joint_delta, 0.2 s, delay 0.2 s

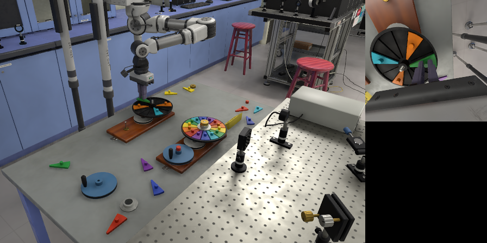R joints -11 93 98 136 -86 -83 -23, 426 -277 93, 0 0 -100, -98 20 0, 10. Torso joints 632. Base. Camera 1122 -1282 693, -37 77 -52, 89 45 2

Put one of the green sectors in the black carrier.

R502492517497517506500497 B500500500
